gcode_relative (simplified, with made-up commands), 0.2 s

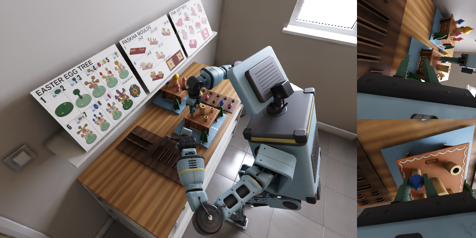R 554 -12 1002, 0 0 -100, 1 -100 0, 33. L 510 219 1022, 50 -56 -66, 2 -75 66, 33. Base. Camera 180 771 1858, 36 -57 -74, -86 -51 -1

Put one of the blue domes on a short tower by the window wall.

T1 G91 G1 X-0.1 Y0.0 Z-4.5 A0.0 B0.0 C0.0 S29.0
